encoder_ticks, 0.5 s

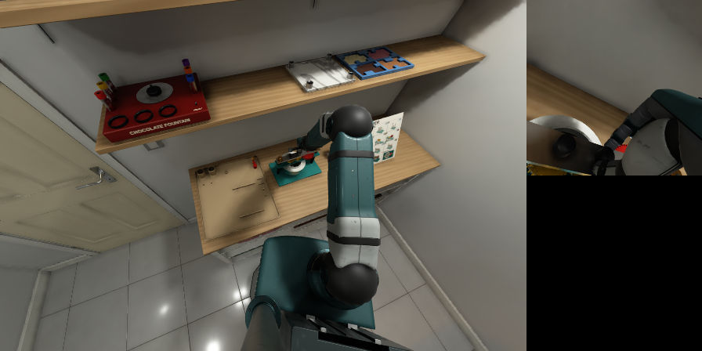R joints -7 56 94 -7 0, 680 94 174, 0 0 -100, 99 12 0, 5, tips 15 32 125, 16 61 126, 7 45 63. Torso joints 886. Base. Head 10 58. Camera 8 185 963, 52 9 -85, 17 -99 0
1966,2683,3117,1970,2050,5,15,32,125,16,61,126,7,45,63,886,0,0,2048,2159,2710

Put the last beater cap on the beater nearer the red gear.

1966,2683,3117,1970,2049,11,15,28,125,16,66,126,7,45,63,886,0,0,2048,2160,2710
